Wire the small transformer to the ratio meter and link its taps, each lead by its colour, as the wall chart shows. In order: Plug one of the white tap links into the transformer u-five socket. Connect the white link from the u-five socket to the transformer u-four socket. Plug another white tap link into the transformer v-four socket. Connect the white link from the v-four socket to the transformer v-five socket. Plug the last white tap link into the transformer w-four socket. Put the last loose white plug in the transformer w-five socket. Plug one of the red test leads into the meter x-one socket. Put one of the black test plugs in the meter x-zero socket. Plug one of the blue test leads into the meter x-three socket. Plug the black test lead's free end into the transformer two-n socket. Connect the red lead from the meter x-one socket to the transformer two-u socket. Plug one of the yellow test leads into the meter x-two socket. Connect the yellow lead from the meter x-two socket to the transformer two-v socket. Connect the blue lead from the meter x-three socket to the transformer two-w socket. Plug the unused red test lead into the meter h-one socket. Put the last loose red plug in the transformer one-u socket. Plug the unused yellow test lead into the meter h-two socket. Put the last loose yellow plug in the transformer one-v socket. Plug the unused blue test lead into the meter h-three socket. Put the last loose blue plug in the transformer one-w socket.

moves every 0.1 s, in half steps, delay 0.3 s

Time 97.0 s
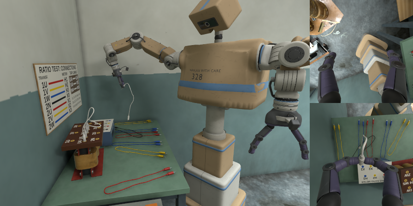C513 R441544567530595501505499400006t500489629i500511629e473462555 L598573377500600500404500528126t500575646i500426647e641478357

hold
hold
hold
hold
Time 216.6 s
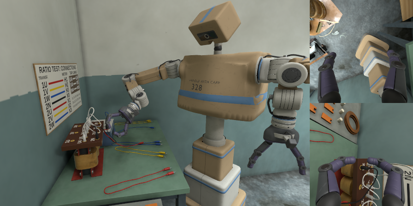C513 R448576434445549433448417482025t500479630i500521630e459528535 L598586377500600501404500528126t500575646i500426647e643504355

R515512513523458523500e500478514
R515512513523458523500
R515512513522458525500
R517512514522460525500
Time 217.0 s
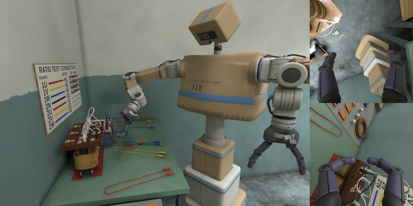C513 R452579436456553427472415455025t500479630i500521630e459526540 L598586377500600501404500528126t500575646i500426647e643504355

R516514519522458525500
R516514519519458522500
R515514520516458523500
R514512519514460522500
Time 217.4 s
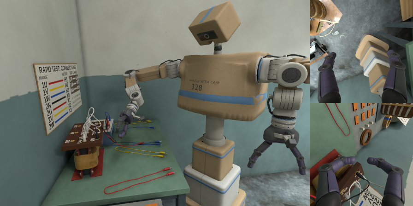C513 R456582439470559425509424436025t500479630i500521630e460522544 L598586377500600500404500528126t500575646i500426647e643504355

R511506512510476514500
hold
R502498501500498500500
R502498501
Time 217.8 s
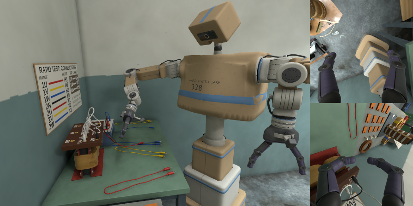C513 R459586442481564425537434435025t500479630i500521630e460521547 L598586377500600500404500528126t500575646i500426647e643504355

hold
R503500502502496501500
R508506510506480512500
R515510517512466521500
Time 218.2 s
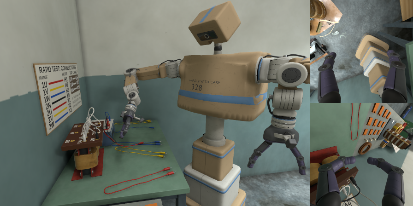C513 R459586443483564425541436435025t500479630i500521630e460520547 L598586377500600500404500528126t500575646i500426647e643504355

R516514523515458525500
R516514523515456525500
R515514525513454523500
R515514527511452522500
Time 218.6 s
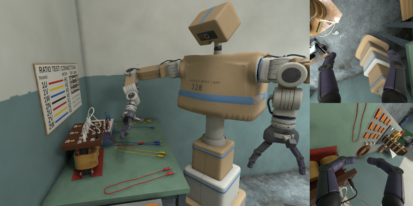C513 R461588444487567426554442439025t500479630i500521630e461520548 L598586377500600500404500528126t500575646i500426647e643504355

R516516530511452522500
R516516530511452522500e498490499
R514516529510452521500e497486498
R514516529508454520500
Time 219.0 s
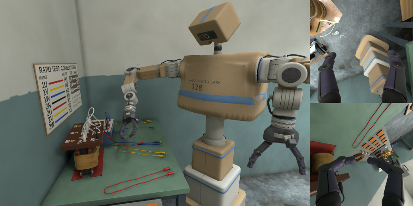C513 R464591450499572431581459457025t500479630i500521630e461519550 L598586377500600500404500528126t500575646i500426647e643504355

R513516531508452520500
R513514531508452520500
R513514533508452520500
R511514534506452519500
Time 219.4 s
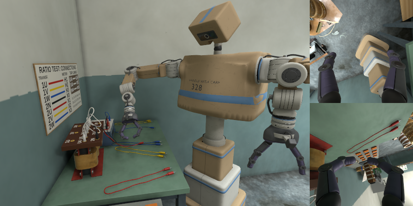C513 R467596457512578438597478490025t500479630i500521630e461517550 L598586377500600500404500528126t500575646i500426647e643504355

R511514534505450518500
R511514534504450515500
R511514537504448515500
R511514537504448515500
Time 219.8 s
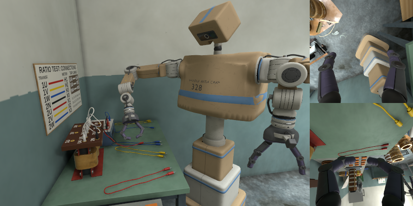C513 R470599463519583447597490520025t500479630i500521630e461516550 L598586377500600500404500528126t500575646i500426647e643504355

R509512536504450515500
R508512537504450515500
R506512538504450512500e494490481
R504510537503448509500e491490474
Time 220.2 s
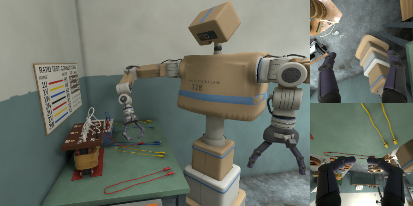C513 R472603471528586458584500555025t500479630i500521630e460515548 L598586377500600500404500528126t500575646i500426647e643504355

R504508539504446508500e494494477
R503510541504448508500e493494475
R504510539502448508500e491490474
R502510540502446508500e494494477
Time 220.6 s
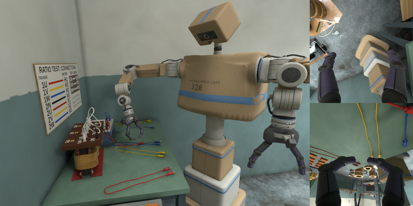C513 R473606480534590473553505585025t500479630i500521630e459514545 L598586377500600500404500528126t500575646i500426647e643504355

R502512540503446507500e494498474
R501514542504448505500e493496471
R498514542505448503500e493500468
R497516544504448501500e495510472
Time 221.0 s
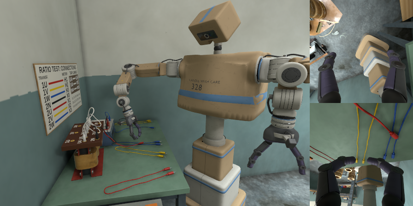C513 R473609489536593488517506598025t500479630i500521630e458513541 L598586377500600500404500528126t500575646i500426647e643504355

R497518544504448501500e495512472
R495516543504446501500e498506472
R496516541504448501500
R496516538504452501500
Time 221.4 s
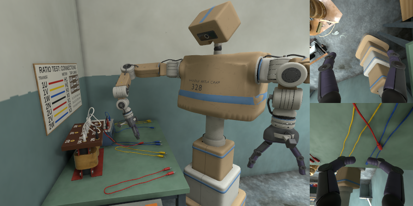C513 R472613497536593503483504599025t500479630i500521630e457513537 L598586377500600500404500528126t500575646i500426647e643504355

R496514534504460501500e500516486
R499510526502470501500
R500504517502480501500
R502500508502490501500
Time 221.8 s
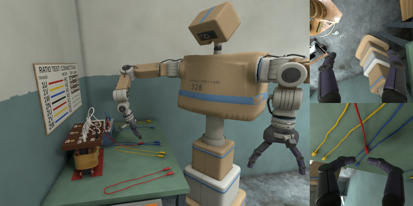C513 R471617506532593518448501585025t500479630i500521630e457514532 L598586377500600500404500528126t500575646i500426647e643504355

R501500503500496500500
hold
hold
hold
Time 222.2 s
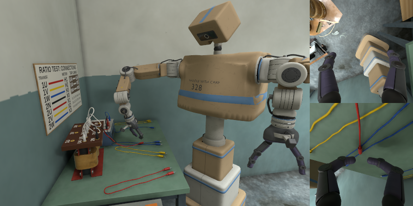C513 R470618510528593525435500576025t500479630i500521630e457516531 L598586377500600500404500528126t500575646i500426647e643504355

R506504502
R511516505500498500500
R516528509500494500500
R518536510500494500500
R515536510500496500500
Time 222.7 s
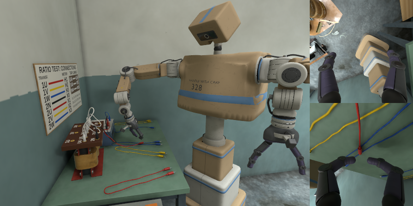C513 R471619510528593524434500576025t500479630i500521630e457517531 L598586377500600500404500528126t500575646i500426647e643504355

R512532508499496502500
R508522506
R505516503
R503510502
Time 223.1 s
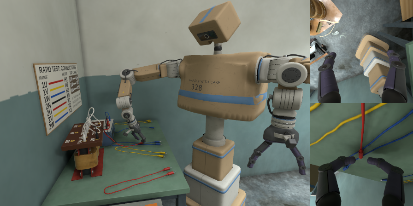C513 R474627512528592526432500573025t500479630i500521630e457521529 L598586377500600500404500528126t500575646i500426647e643504355

hold
R500500500
hold
hold
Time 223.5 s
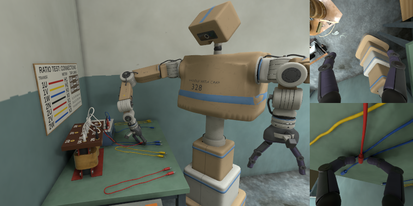C513 R475631512527593526431500572025t500479630i500521630e457524528 L598586377500600500404500528126t500575646i500426647e643504355

hold
hold
hold
Re502508501
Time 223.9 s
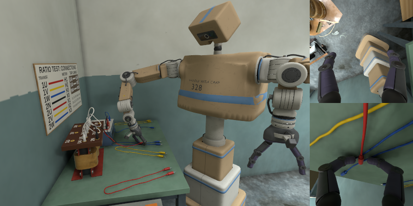C513 R474631512527593526431500572025t500479630i500521630e457524528 L598586377500600500404500528126t500575646i500426647e643504355

Re503514507
Rt500504500i500495500
Re502510504
Rt500504500i500495500
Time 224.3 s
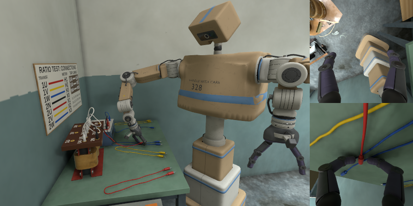C513 R474631512527593526431500572025t500479630i500521630e458524529 L598586377500600500404500528126t500575646i500426647e643504355

Rt500503500i500495500
Rt500503500i500495500
Rt500503500i500495500
Rt500503500i500495500
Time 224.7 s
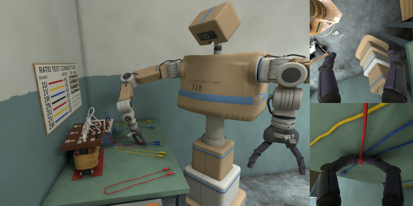C513 R474631512527593526431500572016t500483630i500516630e458526530 L598586377500600500404500528126t500575646i500426647e643504355

Rt500499499i500499499
Rt500507496i500489494
Rt500514491i500480486
Rt500518488i500475481
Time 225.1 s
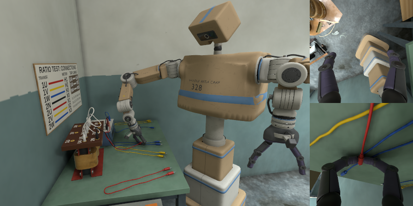C513 R474631512527593526431500572010t500485631i500512631e458526530 L598586377500600500404500528126t500575646i500426647e643504355

Rt500516489i500476482
Rt500516489i500475482
hold
hold
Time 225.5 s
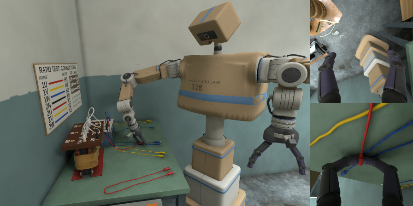C513 R474631512527593526431500572006t500487629i500510630e458526530 L598586377500600500404500528126t500575646i500426647e643504355

hold
R502496501
R502490501
R502482501
R501470498
R501458496499500502500
R500442483493500503500
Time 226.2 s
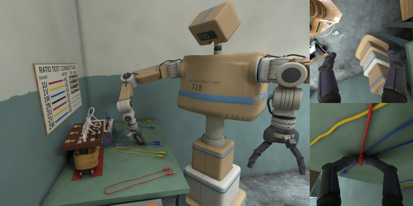C513 R474631512527593526431500572006t500487629i500510630e458526531 L598586377500600500404500528126t500575646i500426647e643504355

R497430469486498503500e496456519
R492418451479496505500
R490416437473496508500
R486414425469496510500
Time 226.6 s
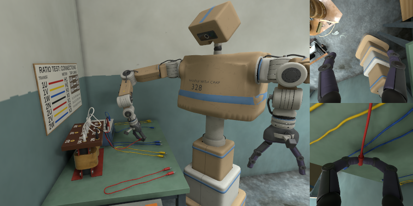C513 R474622511526594524431501572006t500487629i500510630e458521534 L598586377500600500404500528126t500575646i500426647e643504355

R483412418465496512500
R479416418463496516500
R472418418461498517500
R465422420462500520500
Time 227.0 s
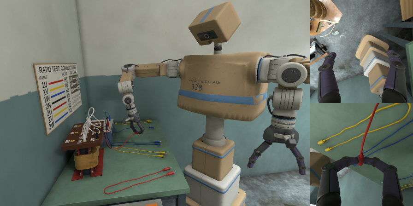C513 R471603495518598503428511568006t500487629i500510630e458510541 L598586377500600500404500528126t500575646i500426647e643504355

R460428424461500524500
R457448432461502529500
R458472442463506533500
R462502452463512536500
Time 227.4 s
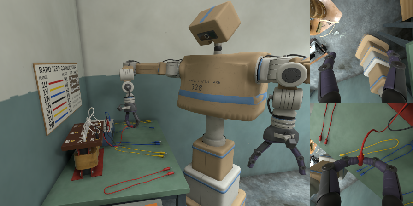C513 R465588479507598479425519564006t500487629i500510630e459506545 L598586377500600500404500528126t500575646i500426647e643504355

R469522464467516538500
R475532473470520540500
R479532481474526541500
R481518489480532540500
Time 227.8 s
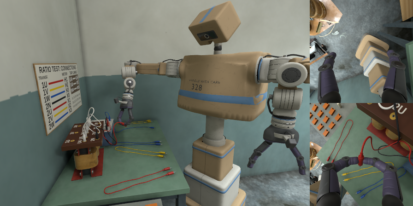C513 R456582465484588455424518562006t500487629i500510630e460508549 L598586377500600500404500528126t500575646i500426647e643504355

R482502498485534536500
R488490504490526525500
R494486505494516515500
R496484502498510511500
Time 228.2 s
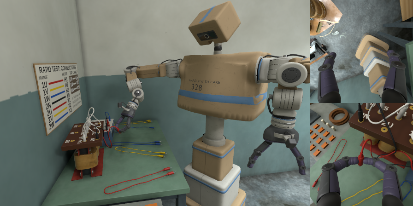C513 R449587460453570446432510572006t500487629i500510630e460517548 L598586377500600500404500528126t500575646i500426647e643504355

R496486502499510509500
R496484499497508508500e499526480
R501482491497506508500e512562496
R497484498497508508500e529588518
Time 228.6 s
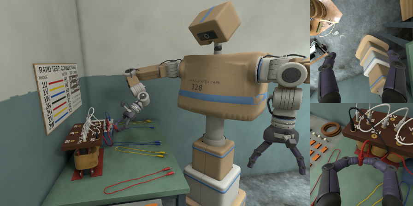C513 R446585460437560451441505581006t500487629i500510630e460521544 L598586377500600500404500528126t500575646i500426647e643504355

R481476514497516512500e541592528
R468456519498520518500e535570524
R462450513498520518500e517534504
R463460501495516514500e497504486
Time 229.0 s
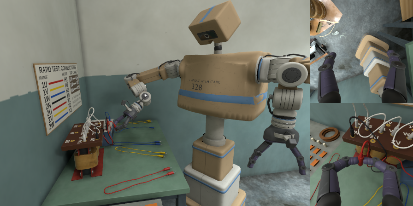C513 R445581460430555454447503585006t500487629i500510630e464537546 L598586377500600501404500528126t500575646i500426647e643504355

R462476491496510509500e482484473
R464494485e473462465
R470504484499500502500e468444459
R476506489e470440462
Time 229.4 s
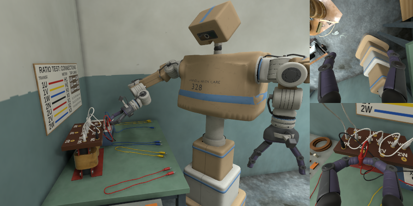C513 R436574462420546463458500591006t500487629i500510630e466540545 L598586377500600501404500528126t500575646i500426647e643504355

R481504496e479448471
R487502501e488466482
R494502501e495484489
R497500501e499492494
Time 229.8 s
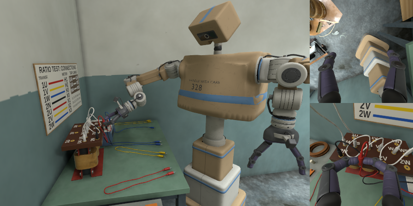C513 R430575459419545463458500591006t500487629i500510630e460530539 L598586377500600500404500528126t500575646i500426647e643504355

Re501496498
hold
hold
R510502490498498506500
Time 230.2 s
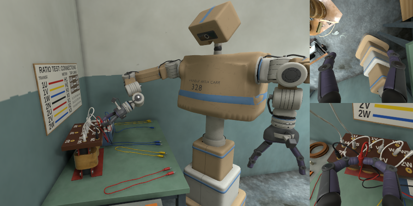C513 R428575458419545463458500591006t500487629i500510630e459525537 L598586377500600500404500528126t500575646i500426647e643504355

R507506490498500513500
R498502496498502518500
R496506499499502516500e494460438
R492512497500500514500
